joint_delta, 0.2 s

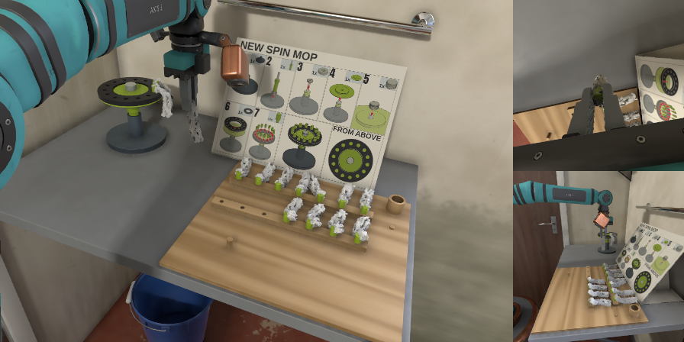R joints -3 12 81 0 86 98, 782 40 177, 0 -1 -100, 100 -9 0, 13. Camera 53 -305 545, 80 20 -56, 28 -96 7

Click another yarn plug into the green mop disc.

R461535452505515644488
